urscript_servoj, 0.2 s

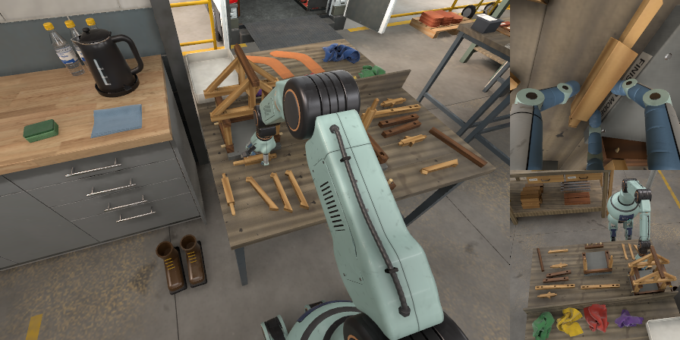R joints 2 53 77 0 31 1, 631 -20 802, 19 -1 -98, 98 -4 19, 45, tips 0 -31 146, 26 15 147, -26 15 147. Torso joints 283. Base. Head -17 53. Camera 43 188 1526, 58 -18 -80, -30 -96 0
servoj([0.0293, 0.9321, 1.3398, 0.0038, 0.5488, 0.0133])
rq_move(174)
set_thumb([0.000, -0.031, 0.146])
set_index([0.026, 0.015, 0.147])
set_middle([-0.026, 0.015, 0.147])
set_torso([0.283])
set_base([0.000, 0.000, 0.0000])
set_head([-0.2995, 0.9201])

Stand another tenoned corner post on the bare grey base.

servoj([0.0298, 0.9344, 1.3348, 0.0041, 0.5515, 0.0127])
rq_move(173)
set_index([0.027, 0.015, 0.147])
set_middle([-0.027, 0.015, 0.147])
set_head([-0.2985, 0.9204])
